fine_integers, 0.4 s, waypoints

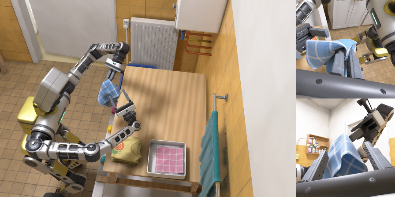R 400 149 1160, -61 53 59, 74 64 19, 74. L 336 204 1199, -27 -72 -64, -93 36 0, 7. Base. Camera 720 -892 2484, -8 62 -78, 98 18 4
40015,14853,115953,-2293,-9486,-8841,7421,33626,20353,119859,13323,-19317,6214,739,0,0,0

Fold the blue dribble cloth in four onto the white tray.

40007,14855,115972,-2295,-9484,-8840,20,33650,20368,119854,13421,-19256,6271,630,-1,5,3
